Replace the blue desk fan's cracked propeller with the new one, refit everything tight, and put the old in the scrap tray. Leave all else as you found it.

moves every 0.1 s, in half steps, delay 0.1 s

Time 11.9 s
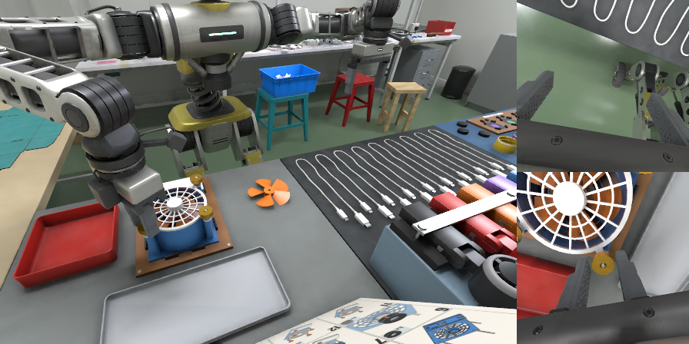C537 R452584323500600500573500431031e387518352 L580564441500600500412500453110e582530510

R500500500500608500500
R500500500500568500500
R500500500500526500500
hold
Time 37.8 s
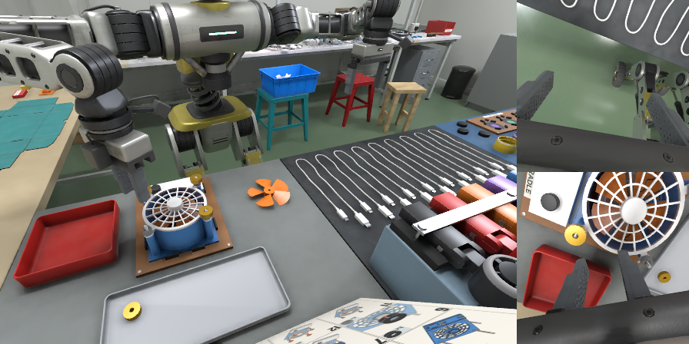C537 R443577339500600499580499440036e375517360 L580564441500600500412500453110e582530510

R493538538503602501500
R499538513503578501500
R501520502502538499500
R500504500500510500500
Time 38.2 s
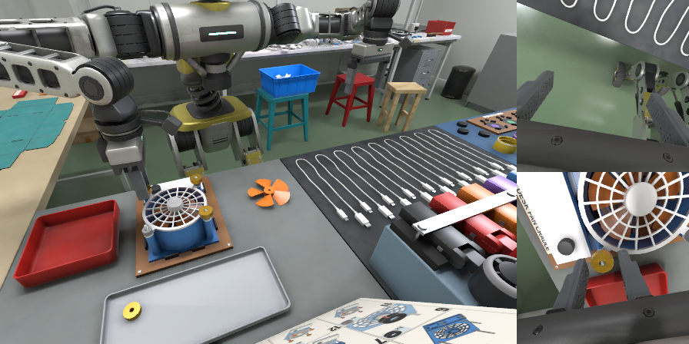C537 R442584347500600500530500405036e372520362 L580564441500600500412500453110e582530510

hold
hold
R501500502500488500464
R501500502500470500500
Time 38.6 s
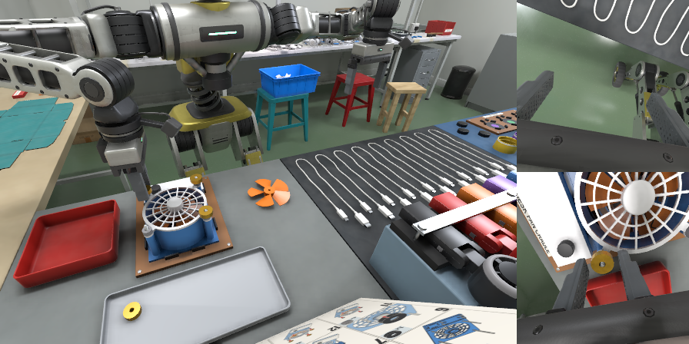C537 R442584347500600500529500404035e372520362 L580564441500600500412500453110e582530510

R501500502500436500500e498494501
R501500502502402499500
R501500502502386499500
R499500503500382500500
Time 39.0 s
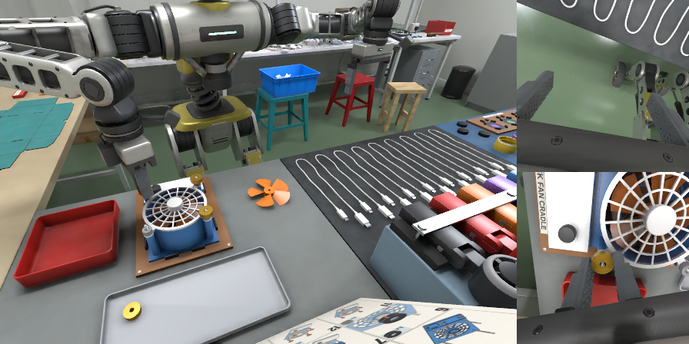C537 R442584347500600500581500441024e372520362 L580564441500600500412500453110e582530510

R499500503500382500500e503496501
R499500503502382499500
R499500503503384501500
R499500503501384502500
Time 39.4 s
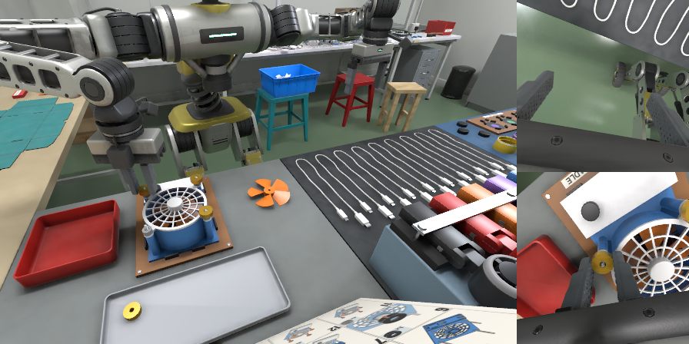C537 R442584347500600500599500513024e372520362 L580564441500600500412500453110e582531510

R499500503500384500500
R498500501503382501500e497494499
R496500502503382501500
R498500501500384500500
